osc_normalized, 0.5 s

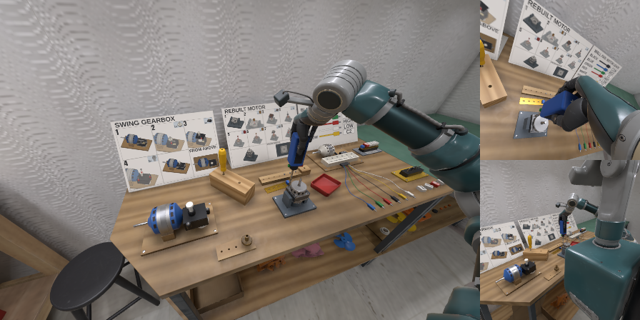R 539 -264 1099, 1 0 -100, 97 -23 1, 36, tips 12 22 124, 23 71 126, 6 74 126, -13 68 121, -27 67 109. Base. Head -9 36. Camera 139 -19 1362, 80 -12 -59, -16 -99 0

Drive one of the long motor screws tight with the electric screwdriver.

[-0.004, 0.004, 0.001, 0.001, -0.007, 0.197, 0.57, 0.002, -0.009, 0.003, -0.004, -0.012, -0.013, 0.000, 0.000, 0.000, 0.000, -0.006, 0.001, 0.000, 0.000, 0.000, 0.000, 0.000, 0.000, 0.000, 0.000]
